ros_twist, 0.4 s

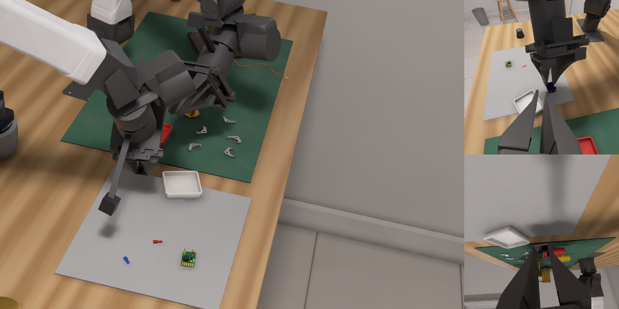R 283 0 48, -9 61 -79, -97 -23 -7, 19. L 304 78 128, -4 -85 -52, -96 17 -21, 11. Camera 657 -902 813, -20 78 -59, 94 33 12

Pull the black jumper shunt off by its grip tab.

right_twist: {linear: {x: 0.054, y: 0.033, z: 0.093}, angular: {x: 0.27, y: -0.37, z: -0.82}}
right_gripper: {position: 0.009}
left_twist: {linear: {x: 0.005, y: -0.019, z: -0.019}, angular: {x: 0.02, y: 0.02, z: 0.02}}
left_gripper: {position: 0.011}
